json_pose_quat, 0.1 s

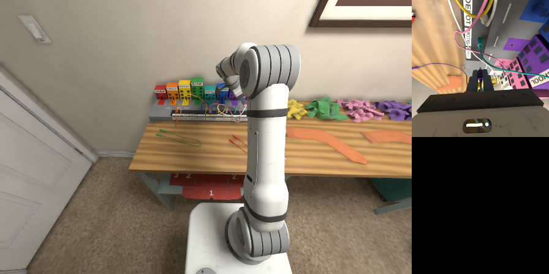R 659 -46 125, 10 -54 -84, 98 21 -1, 10. Base. Camera 1 151 578, 65 1 -76, 2 -100 0
{"arm": {"position": [0.659, -0.046, 0.125], "rotation": [0.219, 0.602, 0.745, -0.186], "gripper": 0.010}, "base": [0.000, 0.000, 0.000]}

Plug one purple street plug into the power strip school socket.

{"arm": {"position": [0.661, -0.043, 0.094], "rotation": [0.221, 0.602, 0.745, -0.184], "gripper": 0.000}, "base": [0.000, 0.000, 0.001]}
